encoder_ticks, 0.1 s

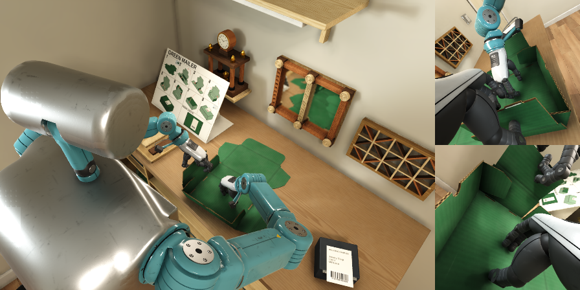R joints 58 21 -90 74 80 -36 -29, 448 -17 17, 0 0 -100, 26 96 0, 45, tips 16 13 124, 21 72 124, 4 74 124. L joints 31 35 -41 101 67 -66 -28, 415 113 108, -6 -9 -99, -39 92 -6, 30, tips 17 -16 107, 16 -78 107, 6 -44 75. Torso joints 443. Base. Camera -79 -398 1000, 53 44 -73, 64 -77 0
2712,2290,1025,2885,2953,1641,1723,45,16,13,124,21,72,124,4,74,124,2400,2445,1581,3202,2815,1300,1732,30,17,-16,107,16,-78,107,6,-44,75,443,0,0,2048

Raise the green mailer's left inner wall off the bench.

2694,2286,1025,2862,2967,1657,1688,30,15,21,124,21,72,126,4,74,125,2395,2441,1603,3210,2795,1299,1837,29,16,-17,107,16,-78,107,7,-44,74,442,0,0,2048
